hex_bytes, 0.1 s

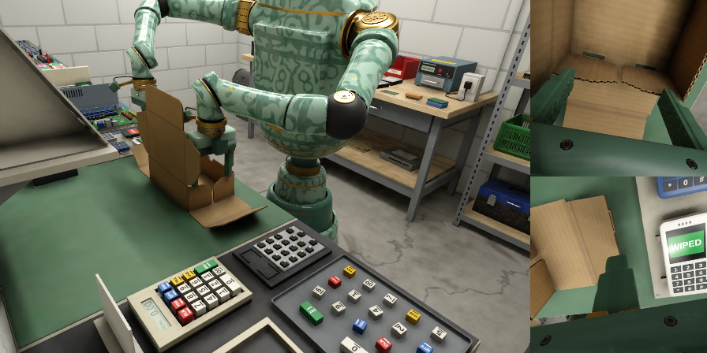R -337 418 1053, 2 99 -10, -64 9 76, 0. L -108 426 782, -1 100 1, 76 0 65, 87. Base. Camera 504, 3 47 88, 100 -5 0

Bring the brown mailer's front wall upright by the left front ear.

7F98418DE8127CA7F7FFF80080080080080080039D800800800
